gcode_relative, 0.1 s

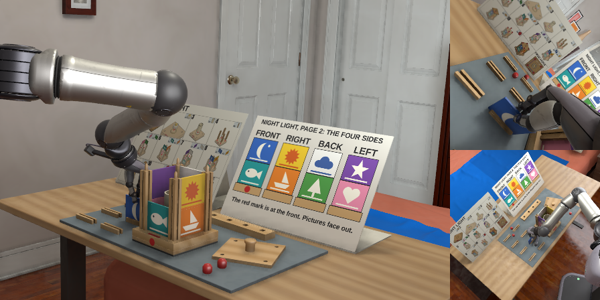R 478 -220 77, 0 0 -100, 90 -43 0, 0, tips 13 32 105, 21 44 106, 6 45 105, -8 34 51. Base. Camera -966 -888 526, 94 29 -20, 30 -95 4

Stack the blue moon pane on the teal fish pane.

G91 G1 X0.1 Y0.0 Z8.9 A0.0 B0.0 C0.0 S0.0
